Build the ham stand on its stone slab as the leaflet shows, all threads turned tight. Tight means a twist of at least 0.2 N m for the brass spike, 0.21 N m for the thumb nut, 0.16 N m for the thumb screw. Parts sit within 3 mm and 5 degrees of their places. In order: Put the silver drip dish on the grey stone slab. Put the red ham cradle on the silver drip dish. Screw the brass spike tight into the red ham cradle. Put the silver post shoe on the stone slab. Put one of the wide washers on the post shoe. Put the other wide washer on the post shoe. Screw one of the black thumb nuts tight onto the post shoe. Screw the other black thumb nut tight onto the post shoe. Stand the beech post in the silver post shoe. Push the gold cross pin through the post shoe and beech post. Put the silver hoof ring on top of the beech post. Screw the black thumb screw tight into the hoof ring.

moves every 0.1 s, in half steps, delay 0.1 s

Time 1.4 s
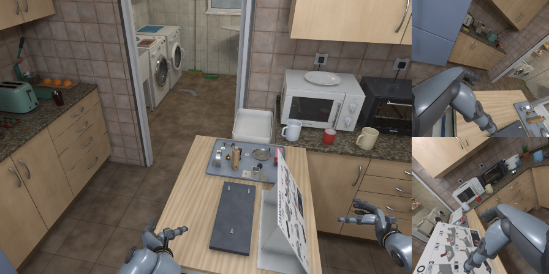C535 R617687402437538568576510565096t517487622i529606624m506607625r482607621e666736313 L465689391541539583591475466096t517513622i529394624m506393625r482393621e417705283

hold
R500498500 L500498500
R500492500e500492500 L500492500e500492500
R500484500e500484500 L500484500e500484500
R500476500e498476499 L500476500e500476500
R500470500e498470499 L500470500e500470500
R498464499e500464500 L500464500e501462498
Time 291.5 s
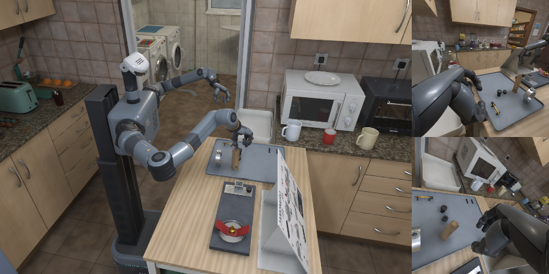C535 R540700521501600500589499546033t516522623i526572625m506572624r487541566e458669444 L524699623490576435405513530013t517474608i526434609m506456574r487460566e425700680

R476526591500534500500e551502550
R496552580500530500500
R513574565500526500500
R525586552500522500500
R530590541500518500500
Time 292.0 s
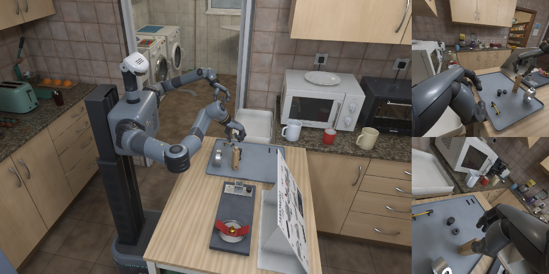C535 R537711544500600500598500518033t516522623i526572625m506572624r487541566e472673458 L524699623490576435405513530013t517474608i526434609m506456574r487460566e425700680

R534590536501516498500
R532584532501514498500e519540543
R526568523500510500500e515526537
R517550514500506500500
R507536505
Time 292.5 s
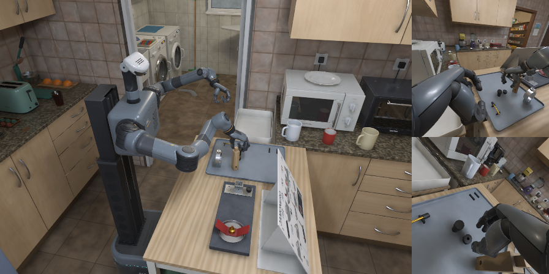C535 R545733554500600500600500504033t516522623i526572625m506572624r487541566e479683471 L524699623490576435405513530013t517474608i526434609m506456574r487460566e425700680

R500526500
R500516497
R501510498
R500506500
hold
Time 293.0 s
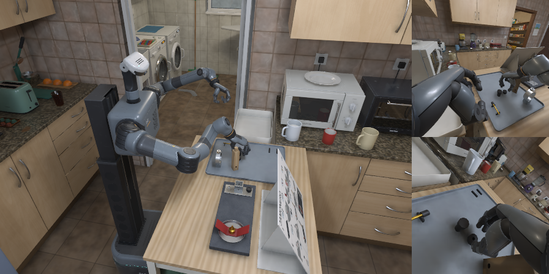C535 R546740554500600500600500503033t516522623i526572625m506572624r487541566e479687472 L524699623490576435405513530013t517474608i526434609m506456574r487460566e425700680

hold
hold
R497520500501500498500
R494538501501498498500
R494536501
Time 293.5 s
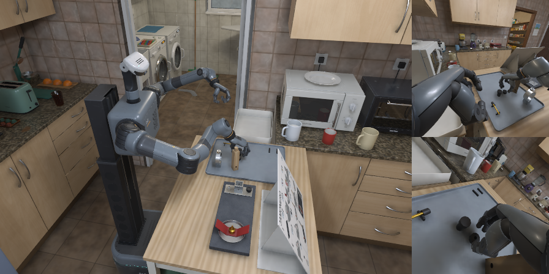C535 R546743554501600500600499503033t516522623i526572625m506572624r487541566e479688472 L524699623490576435405513530013t517474608i526434609m506456574r487460566e425700680

R497522500
R500510500
R500502500
hold
Rt500502500i500497500m500498500
Rt500504500i499494500m500495500
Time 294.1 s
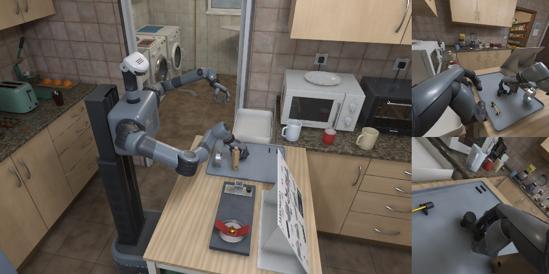C535 R545747555501600500600499503033t516522623i526572625m506572624r487541566e478691472 L524699623490576435405513530013t517474608i526434609m506456574r487460566e425700680

Rt500504500
Rt500504500i499494500m500495500
Rt500503500i499494500m500495500
Rt500499500i499494500m500495500
Rt501503499i500498499m500499499
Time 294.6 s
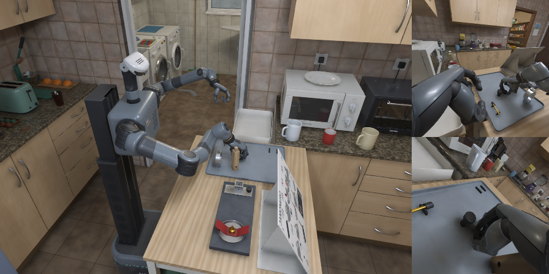C535 R545747555501600500600499503022t516526624i525564625m506565625r487541566e478691472 L524699623490576435405513530013t517474608i526434609m506456574r487460566e425700680

Rt501511497i500497498m500498498r500500498
Rt502517496i500495498m500496498r500500497
Ri499493498m500495498
Ri499492498m500493498r500500497
Rr500500497
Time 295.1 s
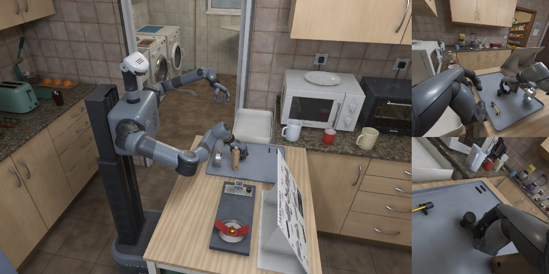C535 R545747554501600500600499503020t517529623i525564625m506565624r487541563e478691472 L524699623490576435405513530013t517474608i526434609m506456574r487460566e425700680

hold
Rt501514496r500500497
hold
R500498500
R500492500r500501498
R501478498
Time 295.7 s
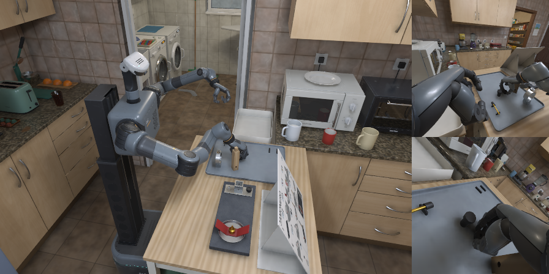C535 R545747554501600500600499503019t516528623i525563625m506565624r487541559e478691472 L524699623490576435405513530013t517474608i526434609m506456574r487460566e425700680

R508446489500494500500e500468486
R516414480500486500500r500501499e497446473
R523398470500482500500
R527396465500480500500
R528398463500480500500
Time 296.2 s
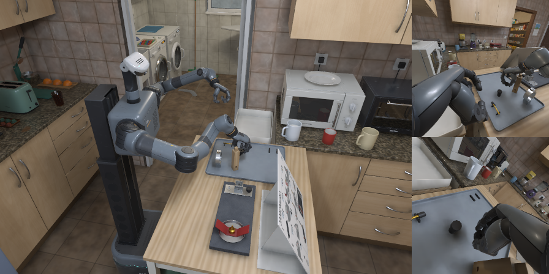C535 R549730551501600500599499512019t516528623i525563625m506565624r486542557e478681468 L524699623490575435405513530013t517474608i526434609m506456574r487460566e425700680

R528400463500478500500
R527404461499476502500
R525406454499472502500e485454480
R517420448500468500500e479460474
R509438445500464500500e479476474
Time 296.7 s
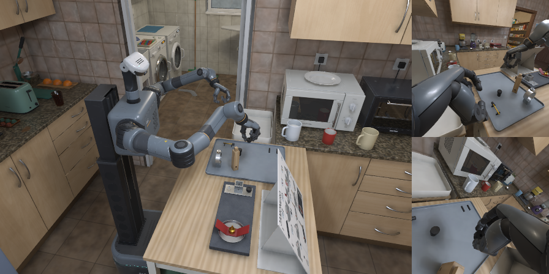C535 R555704540501600500594499534019t516528623i525563625m506565624r486543557e474669462 L524699623490575435405513530013t517474608i526434609m506456574r487460566e425700680

R500462444500462500500
R492480445500462500500
R487494445500462500500
R486498446500462500500
R485500448500462500500
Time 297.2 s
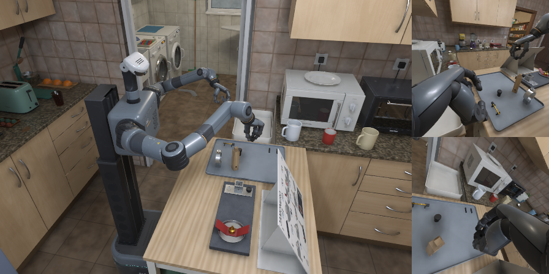C535 R555694525501600501577499564019t516528623i525563625m506565624r486543557e468667454 L524699623490575435405513530013t517474608i526434609m506456574r487460566e425700680

R483502447499462502500
R483502447499462502500
R483504447500462500500
R479514446500462500500
R471528448499462502500
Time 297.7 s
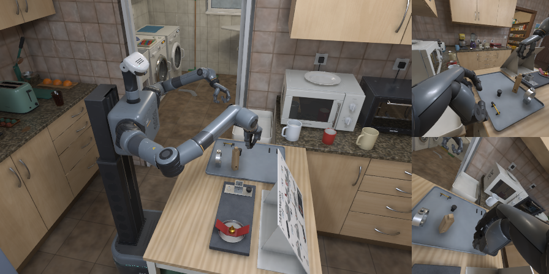C535 R550694511501600501550499586019t516528623i525563625m506565624r486543557e464670448 L524699623490575435405513530013t517474608i526434609m506456574r487460566e425700680

R462546449499464502500e474518477
R454564454500464500500e471520472
R448578459500466500500
R445584464499470502500
R442590467499472502500
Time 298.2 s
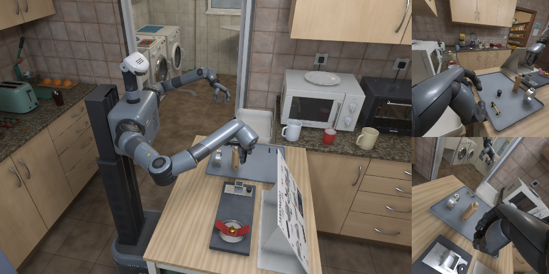C535 R540708498502600501519499598019t516528623i525563625m506565624r486543557e456676442 L524699623490576435405513530013t517474608i526434609m506456574r487460566e425700680

R447586471500474500500
R457568478500480500500
R470550484499486502500
R486534493
R497526498e500502500
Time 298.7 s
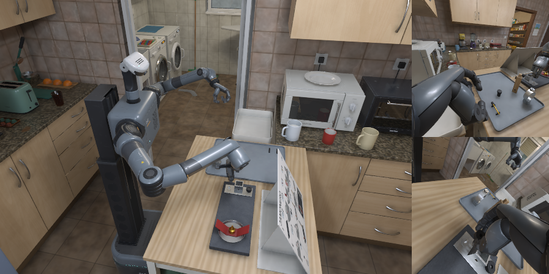C535 R527729491501600500498500600019t516528623i525563625m506565624r486543557e448683437 L524699623490576435405513530013t517474608i526434609m506456574r487460566e425700680

R500520500
R500516500t502514497m500492497
R500512500
R500506500
hold
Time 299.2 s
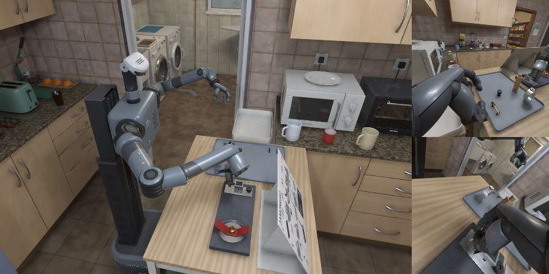C535 R527734491501600500497500600019t516528623i525563625m506565624r486543557e448684437 L524699623490576435405513530013t517474608i526434609m506456574r487460566e425700680

hold
hold
R498500499
R494502498
R494504498503500500500
R497506498
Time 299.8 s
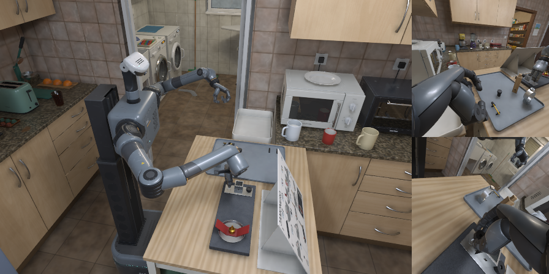C535 R526735491501600500497500600019t516528623i525563625m506565624r486543557e447684437 L524699623490576435405513530013t517474608i526434609m506456574r487460566e425700680

R498506499500500500500
R500508500
R500510500
R500510500
R500510500
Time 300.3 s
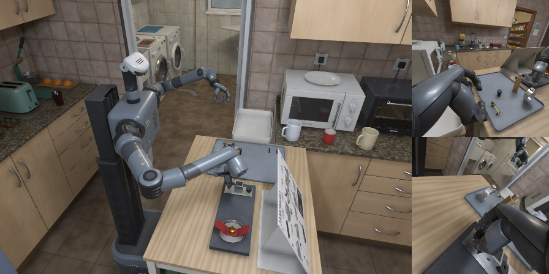C535 R526737490501600501497499600019t516528623i525563625m506565624r486543557e447685436 L524699623490576435405513530013t517474608i526434609m506456574r487460566e425700680

R500510500
R500510500
R500510500
R500512500
R500500500
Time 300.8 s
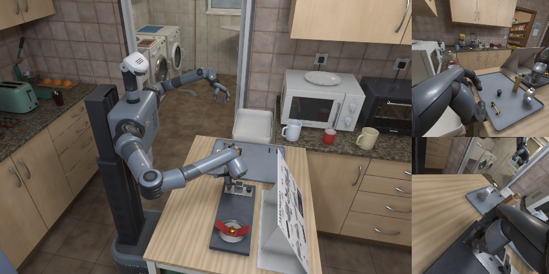C535 R526739490501600501497499600019t517528623i525563625m506565624r486543557e447686437 L524699623490576435405513530013t517474608i526434609m506456574r487460566e425700680

hold
hold
hold
R500500500
hold
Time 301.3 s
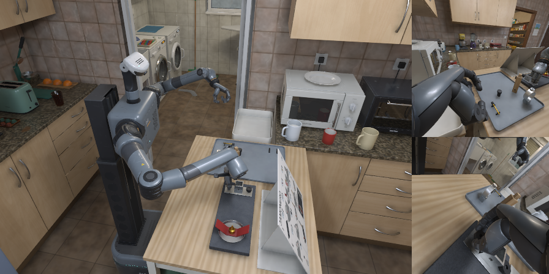C535 R526739490501600501497500600019t517528623i525563625m506565624r486543557e447686437 L524699623490576435405513530013t517474608i526434609m506456574r487460566e425700680

R500500500500524500500t502519494i499491497m500491496
R500502500499568502500t502520493i499490497m500490496
R501502498497594500500t501510497i500495498m500495498
R501502498498594499500t500499500i500500501m500500501
R501502498501576498500t500498500i500501500m500501500
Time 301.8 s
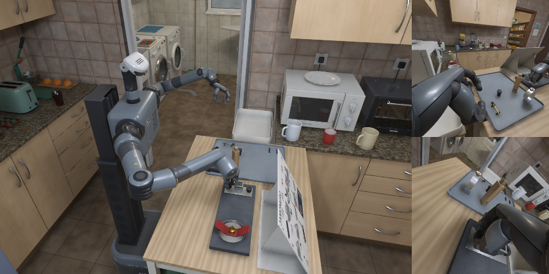C535 R526739491500600499545501589020t517528623i525564625m506565624r486543557e439682432 L524699623490575435405513530013t517474608i526434609m506456574r487460566e425700680

R501502498501516498500t500498501i500501500m500501500e492486497
R501504496500452500500t500498500i500502499m500502499
R501502496500414500500t500497500i500502500m500502500
R500500497502396501500i500503500m500503500
R500498500502386501500t500506500i500499500m500501500r500498510
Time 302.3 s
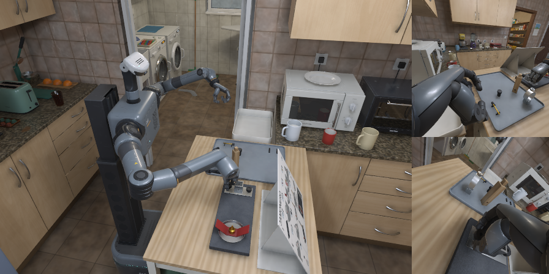C535 R526739490501600500526500597027t516524623i525567625m506569624r486543557e439682432 L524699623490576435405513530013t517474608i526434609m506456574r487460566e425700680

R500498500500382500500t500506500
R502498501500418500500i500499500
R500498503499508502500t501505499i500497499m500497499e501490498
R499498502497584500500t502518494i499490497m500491497r500500498
R496498499500612500500t503530488i499485495m500486495r500500497
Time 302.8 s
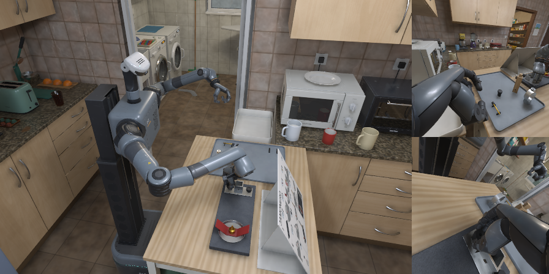C535 R526739490501600499479501598022t517528624i525566624m506568624r487541566e453687441 L525700623490575435405513530013t517474608i526434609m506456574r487460566e425700680

R496498502500612500500t502519494i499490497m500493498r500500499
R498498503500602500500t502501500i500499500m500501500r500500502
R500498503500592500500t502496501i500501500m500503500
R500498503501544498500t501496501i500502500m500504500
R500498500501472498500t501496500i500502500m500504500
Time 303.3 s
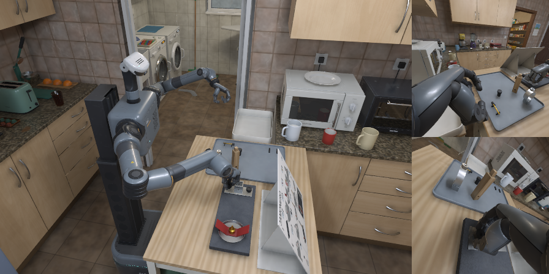C535 R526739490500600500564500577023t516528624i525567625m506568623r487541566e434679431 L524699623490575435405513530013t517474608i526434609m506456574r487460566e425700680

R500500497501426498500i500502500m500502500
R501500498500404500500t500497500i500502500m500500501e565526528
R501500498500390500500t500503500i500498500
R502498501502382501500t500505500i500495500m500494501
R502498501502392501500m500495500
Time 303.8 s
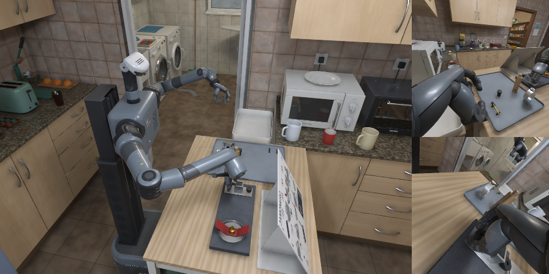C535 R526739490501600500492500600027t517526624i525568625m506571624r487541566e445684436 L524699623490576435405513530013t517474608i526434609m506456574r487460566e425700680

R502498501499468502500t500504500i500496500m500495500e528502519
R499500502497560500500t500504499m500498499
R496500499497606500500t500518495i499492498m500493497r500500498
R496500499500614500500t502520494i499491497m500492497e415462451
R499500502500606500500t502506499i500497499m500497499r500500499
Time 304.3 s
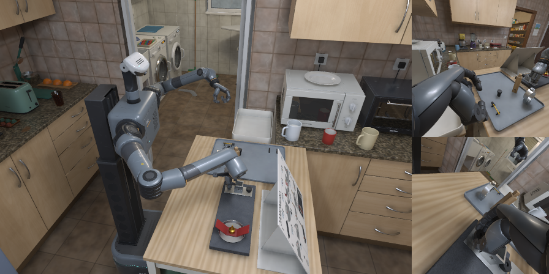C535 R526739490500600499512501599019t515530623i525564625m506566624r487541565e446685436 L524699623490576435405513530013t517474608i526434609m506456574r487460566e425700680

R500500503500596500500t502497501i500501500m500500501r500500501
R500500503501566498500t502496501i500502500m500501500
R498500499501502498500t501496500i500502500m500502500
R500500497500442500500t501497500i500503500m500503500r500500501
R501500498500410500500t500497500i500503500m500503500
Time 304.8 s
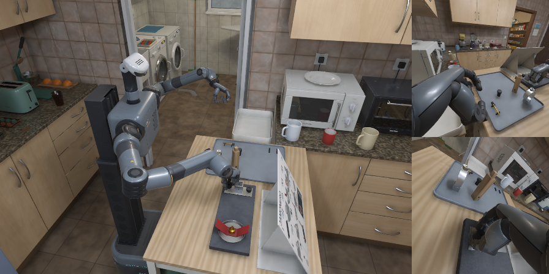C535 R526739490501600500554500584026t517525624i525567625m506569625r487541566e434678431 L524699623490576435405513530013t517474608i526434609m506456574r487460566e425701680

R501500498500394500500
R501498498500386500500t499507500i499494500m500494500
R500500500500382500500i499494500m500494500e596522562
R502500501500434500500t500506499m500494499
R500500500499528502500t500505498i500497499m500498499
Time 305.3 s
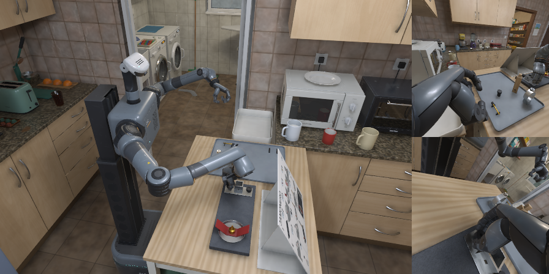C535 R526739490501600501461500592022t517527625i525565625m506566625r487541566e453686441 L524699623490576435405513530013t517474608i526434609m506456574r487460566e425701680

R497500500497594500500t500513496i500495498m500496498r500500498
R496498499499614502500t501519494i499492497m500493497r500500497
R497498500500604500500t501509498i500496499m500496499r500500499e427460461
R502498501500580500500t502498501i500500501m500499500r500500502
R502498501501550498500t502497501i500501501m500499500
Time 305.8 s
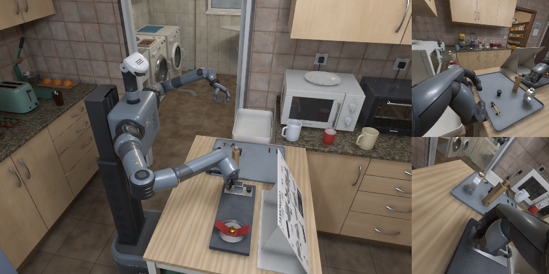C535 R526739490500600500538500592020t515529623i525564625m506567625r487541565e440681433 L524699622490576435405513530013t517474608i526434609m506456574r487460566e425701680

R500498500501524498500t501497500i500502500m500501500
Rt501497500i500503500m500502500
Rt500497500i500503500m500503500
Rt500497500i500503500m500503500
Ri500504500m500501500
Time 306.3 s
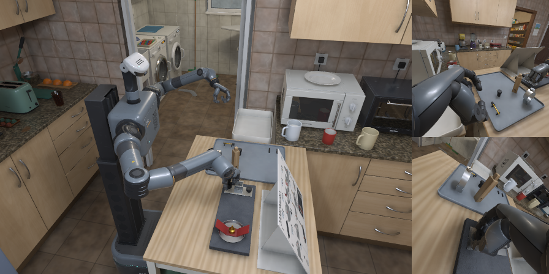C535 R526739490501600501553499585028t517524624i525568625m506570625r487541567e435678431 L524699623490576435405513530013t517474608i526434609m506456574r487460566e425701680

Ri500502500
R498500499500478500500t500500499i500501499m500500499
R498500499500440500500
R501500498500414500500t500501500
R503500500500404500500
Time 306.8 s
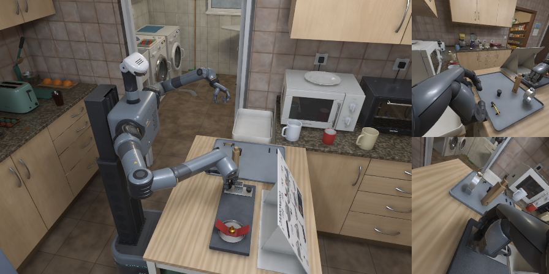C535 R525739490501600500527500596031t517523623i526570624m506570624r487541567e439681432 L524699623490576435405513530013t517474608i526434609m506456574r487460566e425701680

R503500500500402500500t500504500i500496500m500496500e577524546
R500500500500402500500t500505500
R499498502499450502500t500505500i500496500m500496500
R499500502499534502500t500504500i500496500m500495500
R497500500497594500500t500501500i500501500m500501500e429478451
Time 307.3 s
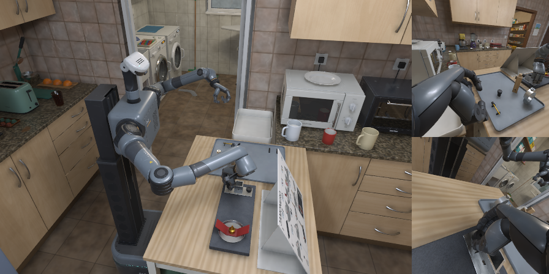C535 R526739490501600500464500593023t517526624i525566624m506566624r487541567e455687442 L525700623490575435405513529013t517474608i526434609m506456574r487460566e425700680

R496498499500616500500t501513497i500496499m500495498r500500499
R497498500501612498500t501506498i500498499m500497498
R500500503501600498500t500498500i500499500m500498500r500500501
R502500501500586500500t500496501i500501500m500499500r500500501
R500500500500530500500t500496501i500502500m500501500e483482493
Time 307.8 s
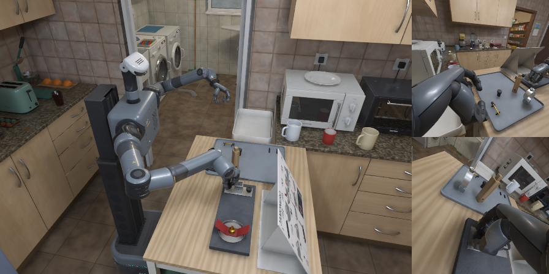C535 R526739491500600500556500583023t516527623i525565624m506567625r487541567e436679431 L524699623490575435405513530013t517474608i526434609m506456574r487460566e425700680

R500500497501460498500t501497500i500503500
R501500498501420498500t501497500i500503500m500501499
R500500500502400501500t500498500
R500498500502388501500t500506500i500497501
R502498501500384500500i500496500e589526554
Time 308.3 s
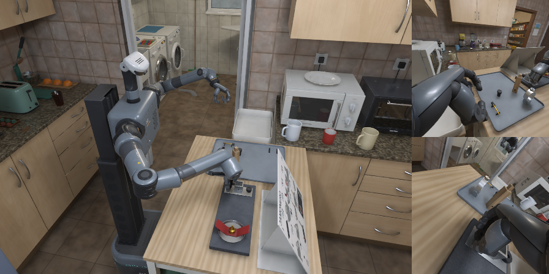C535 R526739490501600500509500600030t517523624i526569624m506569624r487541567e442682434 L524699622490576435405513530013t517474608i526434609m506456574r487460566e425700680

R500500500500404500500t500507500i500495500m500501501
R500498500499488502500t500505499i500498499m500498500
R499500502497572500500t500516495i500494498m500493498r500500498
R497500500498612499500t502528489i499488496m500487495r500500497e414472445
R496498502501614498500t502522492i499490497m500491496r500500498
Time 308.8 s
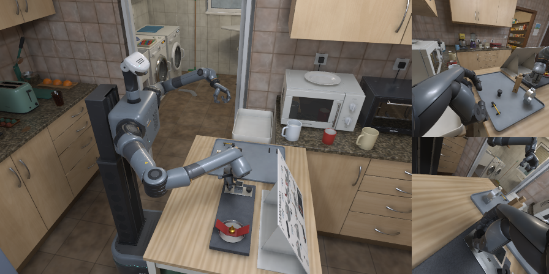C535 R526739490500600499495501600019t516530624i525564624m506567624r487541566e450685438 L525699623490576435405513530013t517474608i526434609m506456574r487460566e425700680

R500498503500604500500t502504499i500497499m500498499r500500501
R502498504500592500500t502496501i500501500m500501500r500500502
R500498503501556498500t502496501i500502500m500502500r500500502
R498498499501486498500t501497500i500503500m500504500
R500500497500434500500t501497500i500503500m500504500
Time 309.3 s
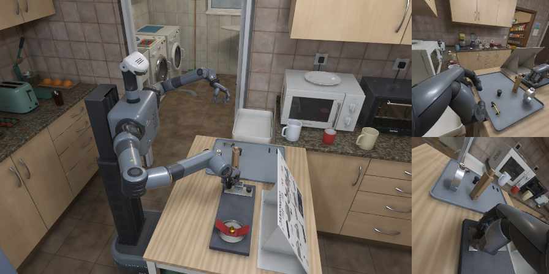C535 R526739491500600500562500578024t517527624i525566624m506569624r487541566e434677431 L524699623490575435405513530013t517474608i526434609m506456574r487460566e425700680

R503500500500406500500t500497500i500502500e556546524
R503500500500392500500t499502500m500500501
R500500500502384501500t499506500i500497501m500494501
R500498500500384500500m500490500e591520561
R499500502499450502500i500496500m500494500
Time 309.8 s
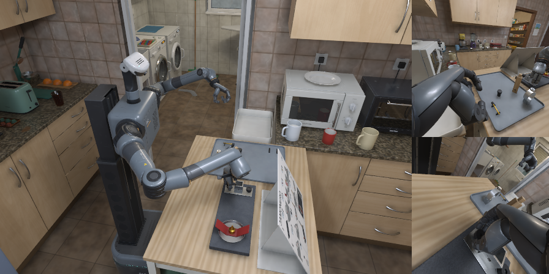C535 R526739490501600500475500597024t517528624i525567625m506569625r487541567e449687438 L524699623490576435405513530013t517474608i526434609m506456574r487460566e425700680

R499500502499544502500t500503499m500499499
R497500500499600502500t500514496i500495498m500497498r500500498
R496500499500614500500t501519494i499493498m500494497r500500497e410468447
R499500502500608500500t502507498i500497499m500497499r500500499
R500500503500596500500t502497501i500501500m500499500r500500502
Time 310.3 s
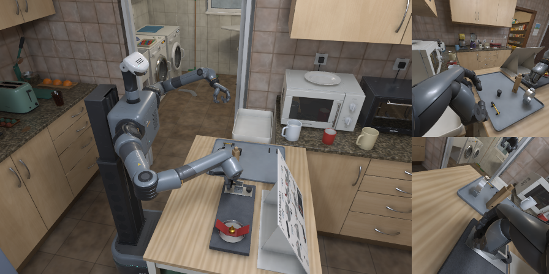C535 R526739490500600500528500596019t515530623i525565624m506567625r487541564e443684434 L524699622490576435405513530013t517474608i526434609m506456574r487460566e425700680

R500500503501578498500t502496501i500501500m500500501
R499500502501516498500t501496500i500502500m500501500
R498500499500450500500t501496500i500503500m500502500
R500500497500414500500t500495500i500504500m500504499
R501500498500396500500e572526533
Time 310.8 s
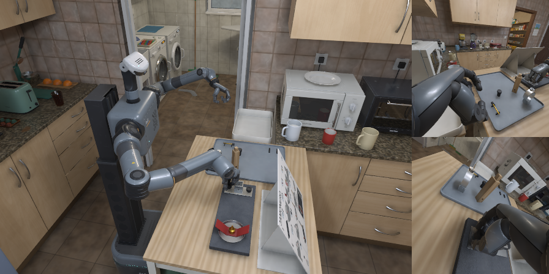C535 R526739490500600500543500590028t517524624i525568624m506569625r487541567e436680431 L524699623490576435405513530013t517474608i526434609m506456574r487460566e425700680

R500498500500388500500t499508500i500496500m500495500
R502498501500384500500t500508499i500496500m500495500
R500498500500418503500t500507499i500495500m500495500
R500500500499506502500t500504499i500499500
R499500502497584500500t501518495i499493498m500493497r500500498e436480455
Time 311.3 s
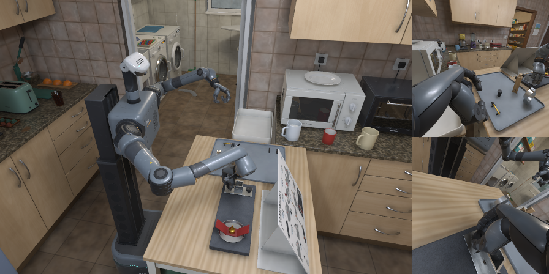C535 R526739490500600500462500592022t518527624i525565625m506566625r487541567e455687442 L525699623490576435405513529013t517474608i526434609m506456574r487460566e425700680

R496498499498614499500t502529490i499488496m500488495r500500497
R496498502501608498500t502518495i499492498m500492497r500500499
R498498503503584500500t502500500i500499500m500498500r500500501
R499498504502556501500t502496500i500502500m500501500r500500502
R499498502500528500500t502496500i500502500m500501500
